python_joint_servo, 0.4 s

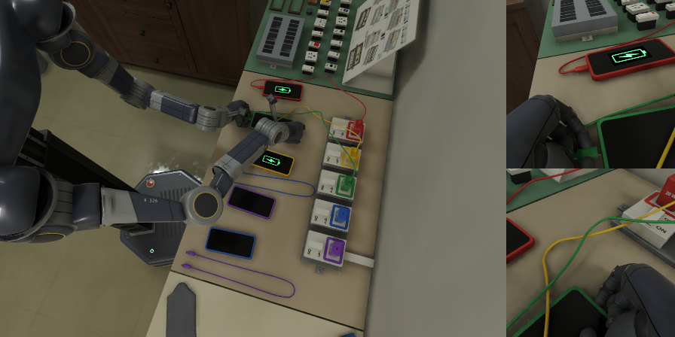R joints -4 61 -77 37 55 -39 56, 628 102 1, -14 43 -89, 99 0 -16, 15, tips 19 30 103, 16 75 107, 6 45 64, -10 43 56, -22 41 51. L joints 32 16 -67 90 -29 -86 120, 503 166 -3, 44 -14 -89, -25 -97 2, 0, tips 14 -37 104, 18 -58 108, 7 -45 63, -10 -43 56, -22 -42 50. Torso joints 578. Base. Camera 466 -386 920, 2 36 -93, 99 -15 -4
right.servo_j([-0.075, 1.061, -1.338, 0.654, 0.967, -0.677, 0.981])
right.gripper.move(0.015)
right.move_thumb(0.019, 0.030, 0.103)
right.move_index(0.016, 0.075, 0.107)
right.move_middle(0.006, 0.045, 0.064)
right.move_ring(-0.010, 0.043, 0.056)
right.move_little(-0.022, 0.041, 0.051)
left.servo_j([0.566, 0.271, -1.177, 1.567, -0.498, -1.509, 2.093])
left.gripper.move(0.000)
left.move_thumb(0.014, -0.037, 0.104)
left.move_index(0.018, -0.058, 0.108)
left.move_middle(0.007, -0.045, 0.063)
left.move_ring(-0.010, -0.043, 0.056)
left.move_little(-0.022, -0.042, 0.050)
torso.move(0.578)
base.move(0.000, 0.000, 0.000)

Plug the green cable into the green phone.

right.servo_j([-0.090, 1.046, -1.342, 0.648, 0.974, -0.673, 0.973])
right.gripper.move(0.014)
right.move_thumb(0.017, 0.028, 0.105)
right.move_index(0.017, 0.065, 0.105)
right.move_middle(0.006, 0.044, 0.068)
right.move_ring(-0.010, 0.042, 0.059)
right.move_little(-0.021, 0.040, 0.054)
left.servo_j([0.526, 0.312, -1.167, 1.535, -0.465, -1.511, 2.095])
left.move_thumb(0.021, -0.059, 0.090)
left.move_index(0.025, -0.033, 0.090)
left.move_ring(-0.011, -0.042, 0.056)
